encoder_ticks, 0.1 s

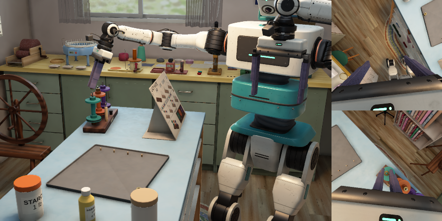R joints 111 108 -96 88 -99 82 5, 330 -706 971, 34 -16 -93, -44 -90 0, 17. L joints 122 39 -96 103 -63 98 -116, 410 161 1101, 0 0 -100, 0 -100 0, 128. Torso joints 350. Base. Camera 1489 536 1419, -77 -55 -32, -59 81 1
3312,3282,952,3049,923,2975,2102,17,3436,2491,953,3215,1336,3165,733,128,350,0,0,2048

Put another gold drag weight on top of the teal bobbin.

3334,3288,942,3036,914,2982,2084,0,3437,2491,953,3216,1336,3165,733,128,350,0,0,2048
